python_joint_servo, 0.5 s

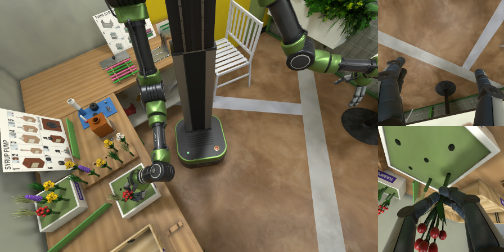R joints -1 16 70 -63 -93 -51, 595 -375 143, 31 -47 -82, 48 83 -29, 0, tips 0 -11 146, 12 4 146, -12 10 147. L joints 65 31 64 -38 -110 -74, 253 740 190, 0 0 -100, -100 0 0, 126, tips 0 75 145, 12 -74 147, -12 -74 147. Torso joints 799. Base. Camera 751 -83 942, -51 0 -86, 13 99 -8
right.servo_j([-0.018, 0.274, 1.220, -1.106, -1.620, -0.886])
right.gripper.move(0.000)
right.move_thumb(0.000, -0.011, 0.146)
right.move_index(0.012, 0.004, 0.146)
right.move_middle(-0.012, 0.010, 0.147)
left.servo_j([1.134, 0.549, 1.114, -0.668, -1.920, -1.287])
left.gripper.move(0.126)
left.move_thumb(0.000, 0.075, 0.145)
left.move_index(0.012, -0.074, 0.147)
left.move_middle(-0.012, -0.074, 0.147)
torso.move(0.799)
base.move(0.000, 0.000, 0.000)

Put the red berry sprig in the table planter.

right.servo_j([-0.018, 0.288, 1.157, -1.104, -1.598, -0.842])
right.move_thumb(0.000, -0.007, 0.145)
right.move_index(0.012, 0.005, 0.146)
right.move_middle(-0.012, 0.005, 0.145)
